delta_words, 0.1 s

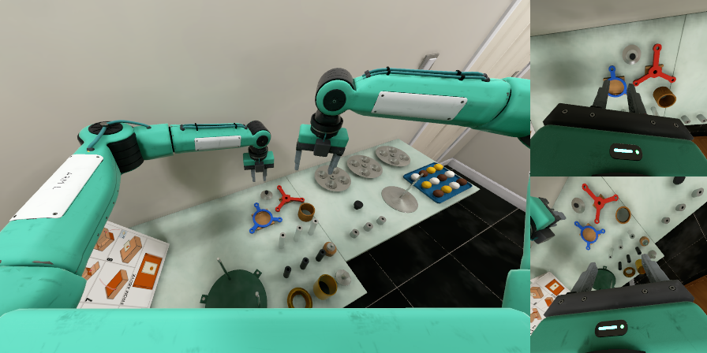R 139 353 363, 0 100 0, 98 0 -19, 83. L -25 539 490, 0 100 -1, 99 0 12, 33. Base. Head 0 47. Camera 715, 0 73 68, 100 0 0

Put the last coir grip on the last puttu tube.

R right 0 L right 22 down 41 away 23 cw 3 B500500500
